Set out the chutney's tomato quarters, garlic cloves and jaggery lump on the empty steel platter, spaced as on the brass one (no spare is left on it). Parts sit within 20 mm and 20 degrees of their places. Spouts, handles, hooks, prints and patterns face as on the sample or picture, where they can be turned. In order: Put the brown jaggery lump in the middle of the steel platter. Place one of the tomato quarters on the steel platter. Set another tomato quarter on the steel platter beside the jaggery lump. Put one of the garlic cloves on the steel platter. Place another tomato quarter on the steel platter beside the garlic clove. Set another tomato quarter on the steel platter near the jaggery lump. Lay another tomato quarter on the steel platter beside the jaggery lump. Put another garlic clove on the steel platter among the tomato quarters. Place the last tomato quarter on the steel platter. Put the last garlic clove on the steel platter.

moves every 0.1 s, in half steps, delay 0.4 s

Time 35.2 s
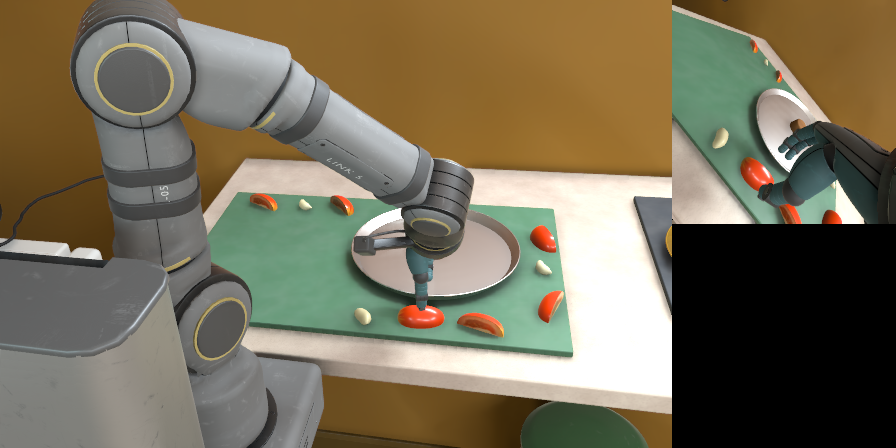C531 R519629421500600500509500600046t513510605i518569605m503569605e458538376

R503500503
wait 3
R500518503500502500500t499504500i500497500m500497500
R499536504500504500500t499506500i500495500m500495500
R500550506m500495500
R502548504t500505500i500495500m500495500
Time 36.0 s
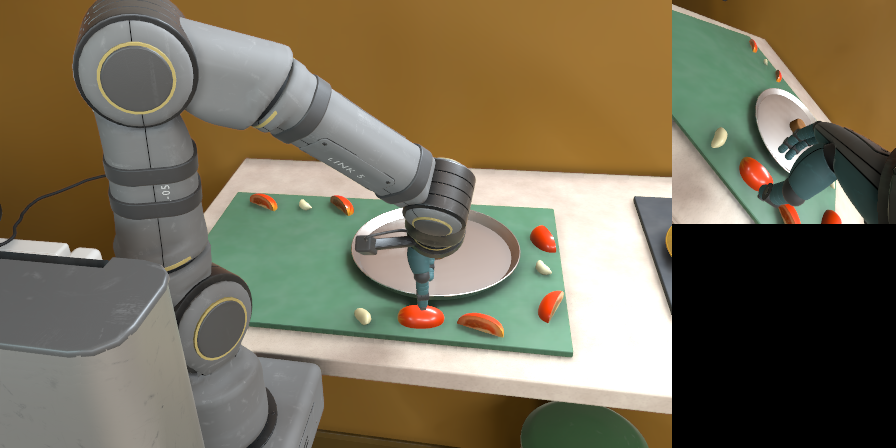C531 R519629422500600500509500600046t513510605i518569605m503569605e458538377

R500542503t500502500i500498500m500499500
R502530501t501506499i500495499m500498499
R502518501t500501500i500499500m500499500
Rt500504499i500496499m500499500
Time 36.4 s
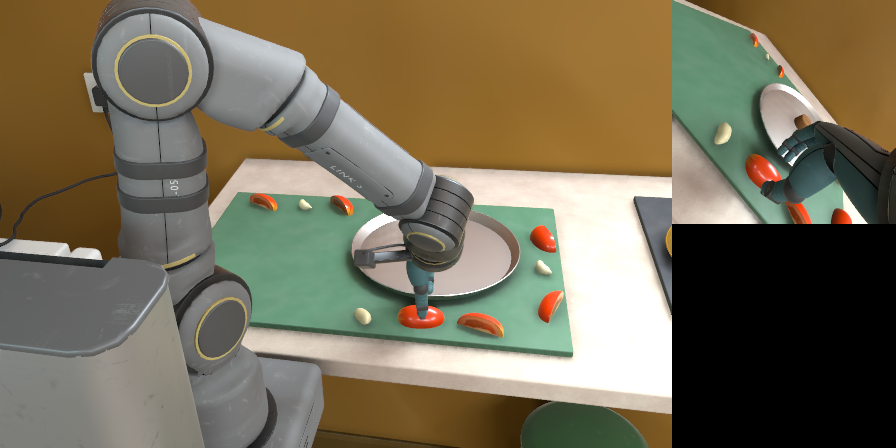C531 R519635422500600500510500599037t512515605i518564605m503564605e461538379

Rt500505499i500496499m500499500
Rt500499500i500501500m500501501
Ri500502501
hold
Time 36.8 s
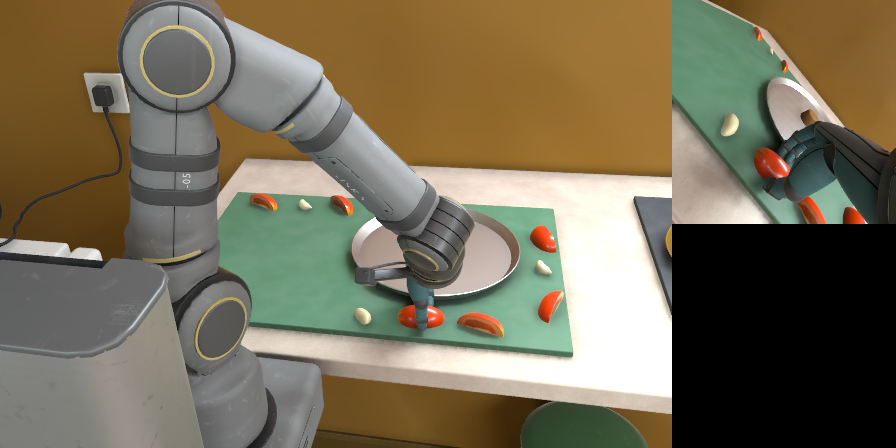C531 R519640422500600500510500599029t513519604i518561605m503560604e465538384

Rt500504500i500496500m500496500
Rt500504500i500495500m500495500
Rt500504500i500495500m500495500
Rt500504500i500495500m500495500
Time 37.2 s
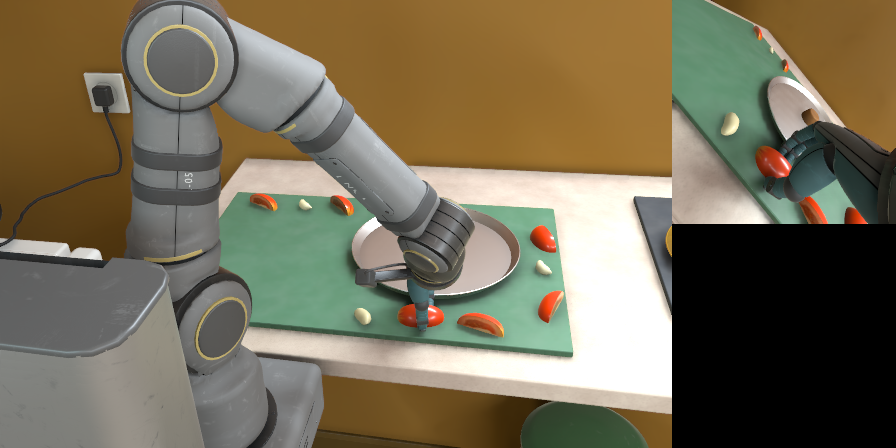C531 R519640422500600500510500599028t513519604i518560605m503560605e465538384

Ri500495500m500495500
Rt500503500i500495500m500495500
Rt500501500i500499500m500499500
Rt500505499i499497499m500499499
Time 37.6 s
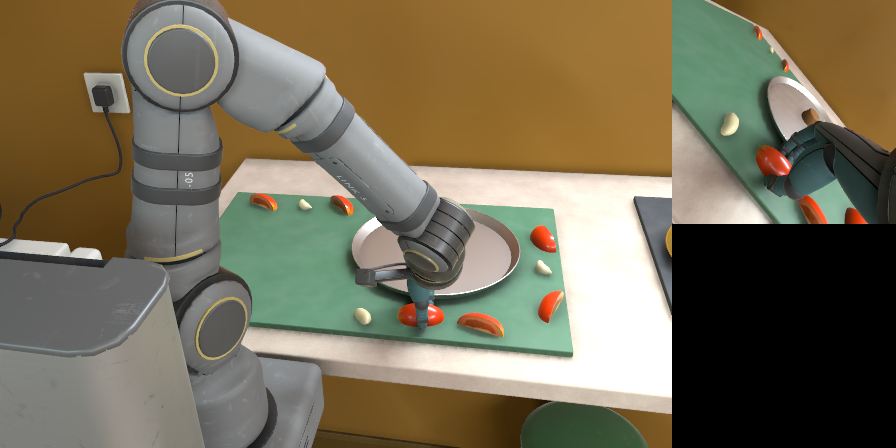C531 R519640422500600500510500599020t513523604i518556605m504555605e465538384

hold
Rt500507498i500496499m500497499
hold
hold
R499486502
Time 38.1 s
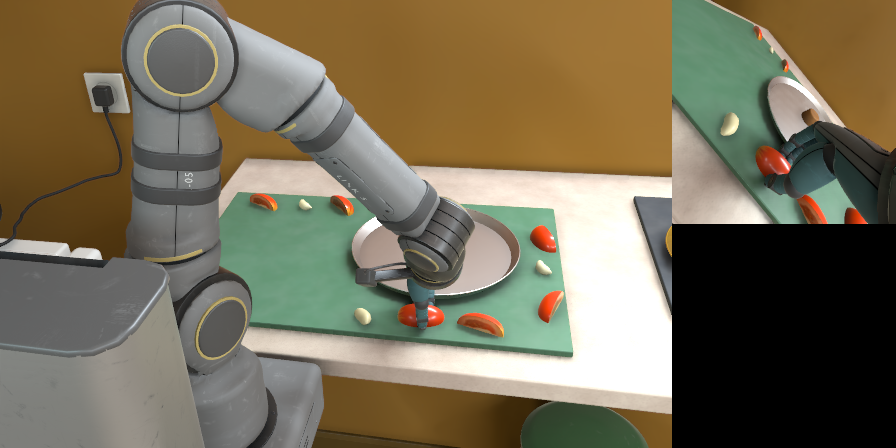C531 R519640422500600500510500599017t513523605i518552606m503553606e465538384

R499472504
R498454514
R496444529500502500500
R491446559500504500500
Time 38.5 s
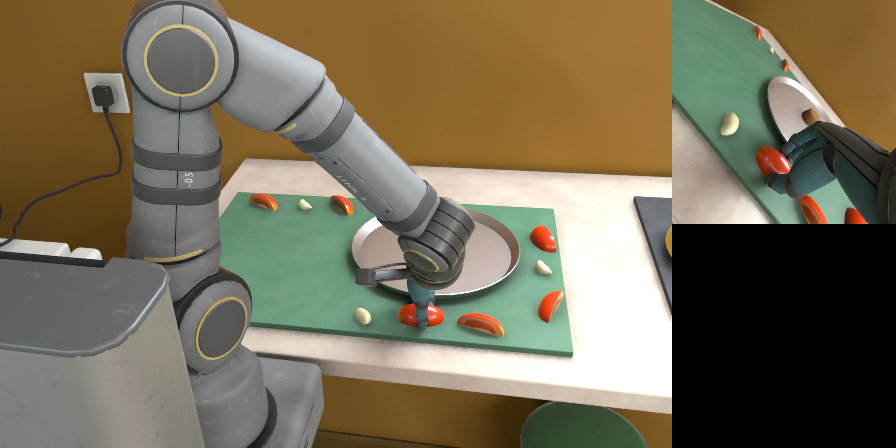C531 R519640422500600500510500599015t513524604i518552605m503552605e465538384

R485456588500506500500
R480472612500508500500
R478484624502508501500
R478498626502508501500
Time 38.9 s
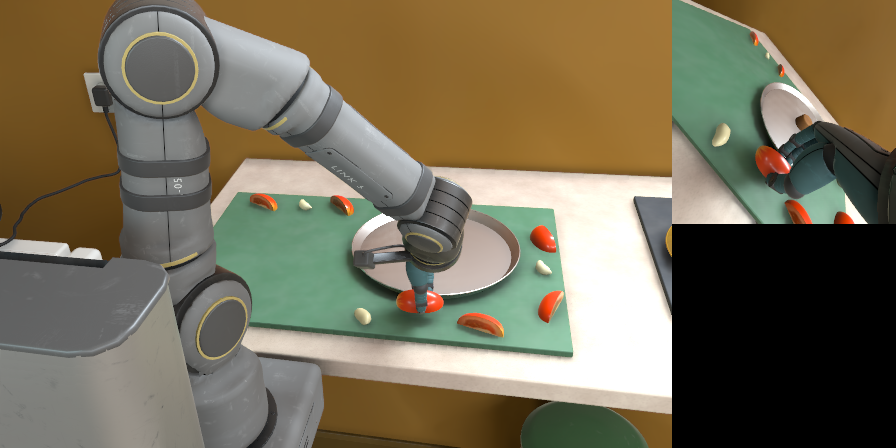C531 R519634424500600500510500599015t513525604i518552605m503552605e461538380

R479508622502508501500
R480520609500508500500
R483528593
R489540565501504498500
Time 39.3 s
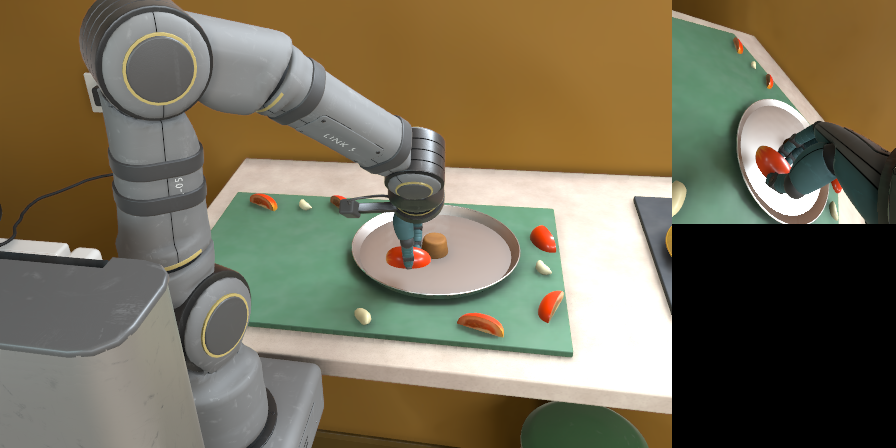C531 R516627441500600500515500599015t513525604i518552605m503552605e460538380

R494546540
R498544517
R500536506
R500522500
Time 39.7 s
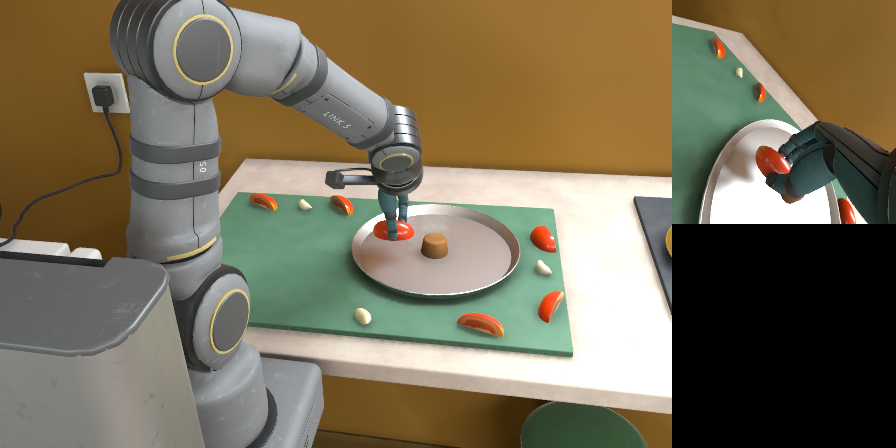C531 R512630461500600499519501598015t513525604i518552605m503552605e463539390

hold
hold
hold
R502502501t501504499m500498499
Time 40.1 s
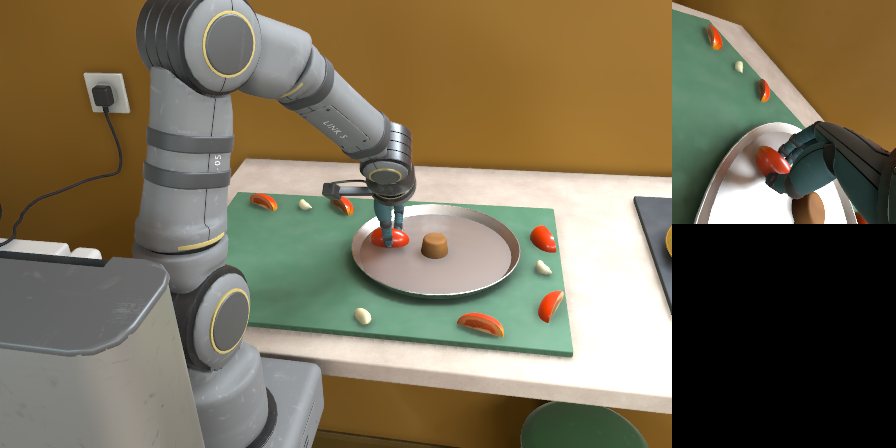C531 R511637466500600500520500598015t513525604i518552605m503552605e466541397

Rt500501500i500499500m500499500
Rt500499500i500501500m500501500
Rt500499500i500502500m500502500
Rt500498500i500502500m500502500
